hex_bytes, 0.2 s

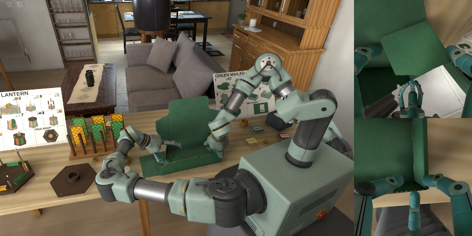R 197 718 797, 10 90 42, 97 0 -23, 27, tips 0 -26 147, 22 13 147, -10 9 141. L -16 745 829, 76 58 28, -30 -7 95, 109, tips 0 63 147, 53 -31 146, -54 -32 147. Base. Camera 1605, 1 56 83, 100 -1 0

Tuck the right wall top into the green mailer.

7F07F78327F5802827AA98008008008008008007BC81380F80080080080080080021D800800800800800800800800800800800800
